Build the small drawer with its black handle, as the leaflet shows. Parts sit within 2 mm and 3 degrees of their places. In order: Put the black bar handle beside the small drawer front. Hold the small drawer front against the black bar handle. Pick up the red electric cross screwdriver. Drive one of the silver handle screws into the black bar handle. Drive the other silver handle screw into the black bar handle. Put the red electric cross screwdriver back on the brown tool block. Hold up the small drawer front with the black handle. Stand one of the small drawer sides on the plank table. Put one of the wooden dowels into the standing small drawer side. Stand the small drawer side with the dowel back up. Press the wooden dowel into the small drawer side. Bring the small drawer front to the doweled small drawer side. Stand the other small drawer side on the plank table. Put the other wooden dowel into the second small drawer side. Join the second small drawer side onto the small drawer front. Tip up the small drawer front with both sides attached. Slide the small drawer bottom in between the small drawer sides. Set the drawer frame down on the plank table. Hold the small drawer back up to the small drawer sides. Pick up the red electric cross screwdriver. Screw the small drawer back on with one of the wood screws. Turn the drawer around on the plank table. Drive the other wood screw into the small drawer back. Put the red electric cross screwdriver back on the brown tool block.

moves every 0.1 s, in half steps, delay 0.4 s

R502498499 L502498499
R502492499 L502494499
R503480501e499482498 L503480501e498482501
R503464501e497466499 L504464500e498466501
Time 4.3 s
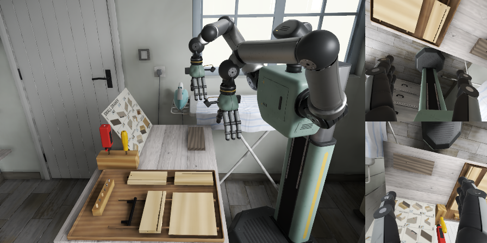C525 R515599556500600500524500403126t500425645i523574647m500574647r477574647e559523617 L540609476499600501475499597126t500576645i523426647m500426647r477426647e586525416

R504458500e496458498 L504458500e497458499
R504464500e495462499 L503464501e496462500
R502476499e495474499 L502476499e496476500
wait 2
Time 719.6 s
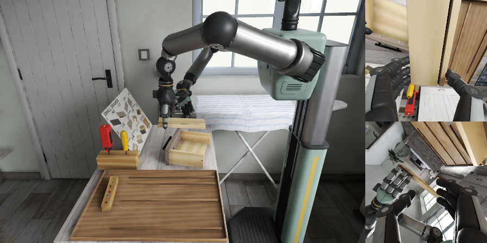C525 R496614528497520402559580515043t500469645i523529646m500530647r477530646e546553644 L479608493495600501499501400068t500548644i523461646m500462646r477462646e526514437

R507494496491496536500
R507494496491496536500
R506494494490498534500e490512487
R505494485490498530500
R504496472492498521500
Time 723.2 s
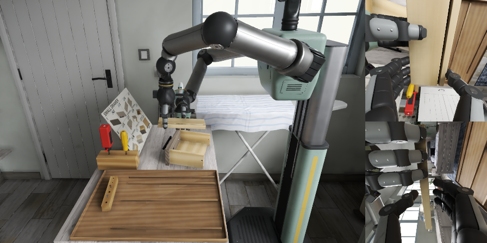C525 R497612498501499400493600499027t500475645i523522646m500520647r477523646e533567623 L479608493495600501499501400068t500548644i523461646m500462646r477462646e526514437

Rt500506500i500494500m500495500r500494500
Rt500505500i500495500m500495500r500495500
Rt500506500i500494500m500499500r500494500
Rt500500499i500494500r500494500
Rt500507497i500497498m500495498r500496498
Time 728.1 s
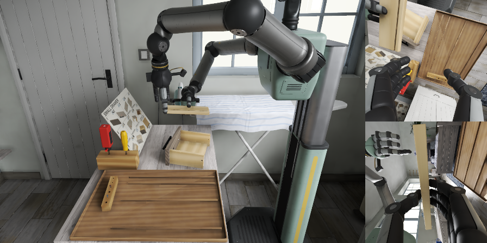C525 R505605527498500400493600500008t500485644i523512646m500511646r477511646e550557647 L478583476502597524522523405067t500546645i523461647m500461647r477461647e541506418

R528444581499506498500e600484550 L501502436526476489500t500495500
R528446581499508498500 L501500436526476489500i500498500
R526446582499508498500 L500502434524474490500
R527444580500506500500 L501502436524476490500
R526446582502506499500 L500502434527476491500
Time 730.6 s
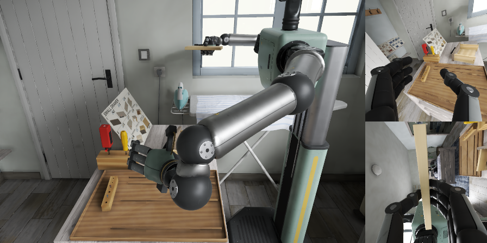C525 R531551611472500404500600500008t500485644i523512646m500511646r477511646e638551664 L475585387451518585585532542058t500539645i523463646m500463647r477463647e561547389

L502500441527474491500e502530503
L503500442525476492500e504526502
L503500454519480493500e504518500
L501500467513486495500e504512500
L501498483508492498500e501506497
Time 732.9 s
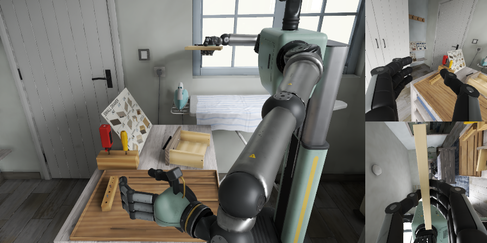C525 R532552612471500404500600500008t500485644i523512646m500511646r477511646e639551664 L473586363427499568568500573058t500539645i523463646m500463647r477463647e559558391

R503498498500502500500t500531482m500479490 B490522442
R501498497 B489524436
B488527429
B488528426
B487528424
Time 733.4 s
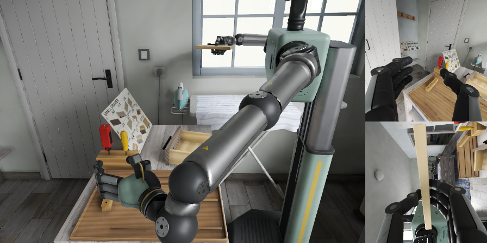C525 R552552616455500411500600500008t500485644i523512646m500511646r477511646e667551650 L452586381439499579579500561058t500539645i523463646m500463647r477463647e541558394

B487529422
B487530421
B487528424
B488527428
B489525434
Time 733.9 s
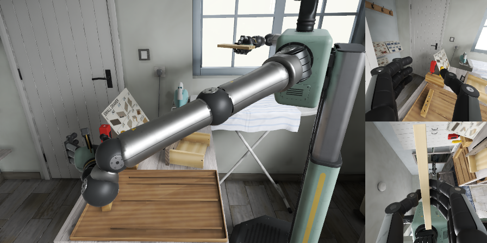C525 R586551616431500428500600500008t500485644i523512646m500511646r477511646e706551616 L424586420464499593593500536058t500539645i523463646m500463647r477463647e513558406

B490522439
B490520446
B492516456
B494513465
B496509475
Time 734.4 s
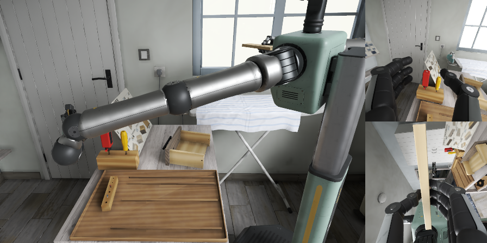C525 R617551607414500449500600500008t500485644i523512646m500511646r477511646e732551575 L408586461490498600600500510058t500539645i523463646m500463647r477463647e491559425

B497505486
hold
hold
hold
hold
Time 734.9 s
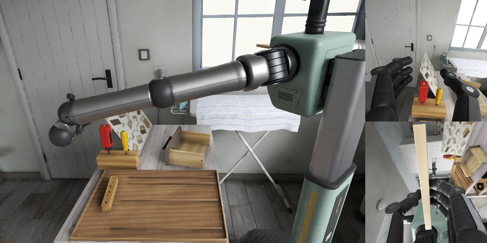C525 R629551601409500459501600500008t500485644i523512646m500511646r477511646e740551555 L405586481502498600600500498058t500539645i523463646m500463647r477463647e482558435

hold
hold
R502504499 L503504498
R502516499e499516503 L504514500e499518503
R503530498e499534503 L503528501e500532500
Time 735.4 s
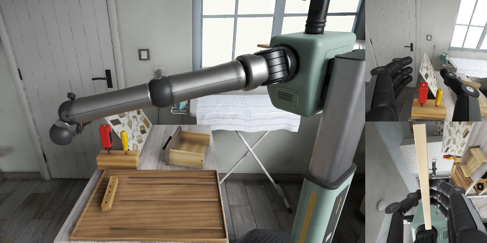C525 R630551601409500459500600500008t500485644i523512646m500511646r477511646e740551555 L405586481502498600600500498058t500539645i523463646m500463647r477463647e483558435

R503540498e499542503 L500540500e501542502
R502544499e499534503 L502544499e500544507
R502546499e499536503 L503544498e499546505
R502540499e499542503 L503540498e500542500
R503536498e499542503 L502536499e500540500
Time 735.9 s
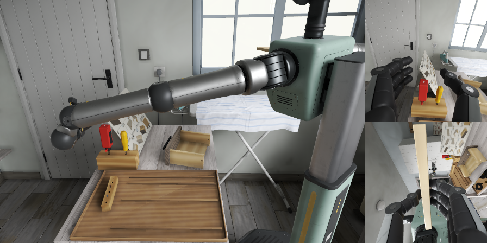C525 R630558601409500459500600500008t500485644i523512646m500511646r477511646e740557555 L405592481502499600600500498058t500539645i523463646m500463647r477463647e483565435

R503538498e499540503 L503536501e499540503
R503540498e499540503 L504540500e499542503
R502538499e499540503 L502538499e501540502
R502532499e499536503 L502532499e500536500
R502536499e499538503 L503534498e500538500
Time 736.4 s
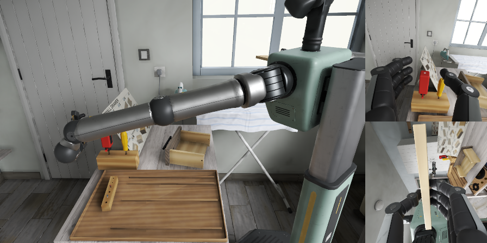C525 R630570601409500459500600500008t500485644i523512646m500511646r477511646e740568555 L405604481502498600600500498058t500539645i523463646m500463647r477463647e483576436

R503538498e499542503 L503536498e500540500
R503536498e499542503 L503534501e500538500
R502526499e499540503 L503526501e499532498
R502514499e499528503 L502512499e499520498
hold
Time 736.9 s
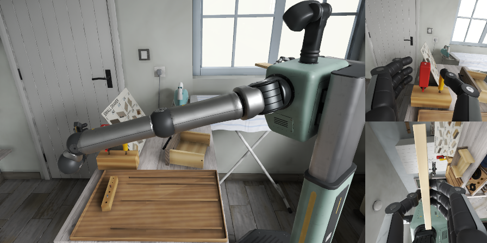C525 R630581601409500459500600500008t500485644i523512646m500511646r477511646e740579555 L405615481502498600600500498058t500539645i523463646m500463647r477463647e483587435

hold
hold
L503500498
hold
L503506501
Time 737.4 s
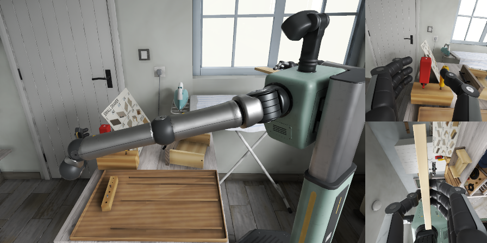C525 R630585601409500459500600500008t500485644i523512646m500511646r477511646e740584555 L405619481502498600600500498058t500539645i523463646m500463647r477463647e482592435

L503520505e503514501
L502536511502502499500e505528501
R502498499 L499548514503502501500e505538509
Rt500531483r500480490 L500554519503502501500e506544517
L501552521e508546525
L503542524e507538524
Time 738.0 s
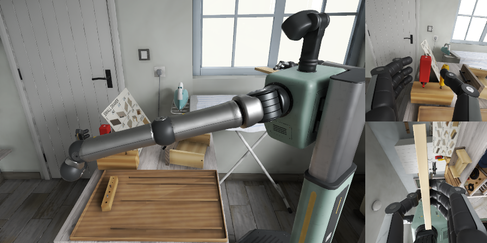C525 R630585601409500459500600500008t500485644i523512646m500511646r477511646e740584555 L405622482502498600600500498058t500539645i523463646m500463647r477463647e483595435

L503532528501500502500e507532524
L502522527e506526522
L503514521e502516515
L503508512e502508503
hold
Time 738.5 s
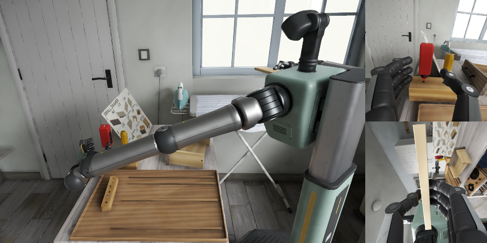C525 R630585601409500459500600500008t500485644i523512646m500511646r477511646e740584555 L405636488504497600600500496058t500539645i523463646m500463647r477463647e485605441

hold
hold
L503496501
L503496512
L504496526
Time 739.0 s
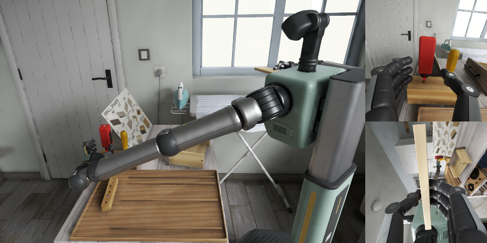C525 R630585601409500459500600500008t500485644i523512646m500511646r477511646e740584555 L405639492504497600600500496058t500539645i523463646m500463647r477463647e486608442

L504496542499500498500e496492505
L505496551
L506496552
L504496542
L503496528
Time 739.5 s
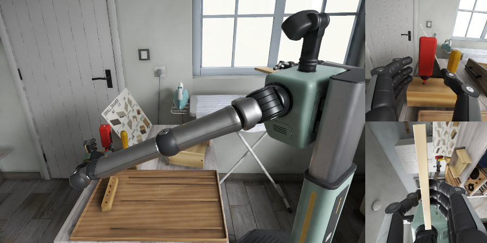C525 R630585601409500459500600500008t500485644i523512646m500511646r477511646e740584555 L405639496504497600600500496058t500539645i523463646m500463647r477463647e485606442

L503498517
L503498505
L503498501
hold
Lt500498500i500502500m500502500r500502500
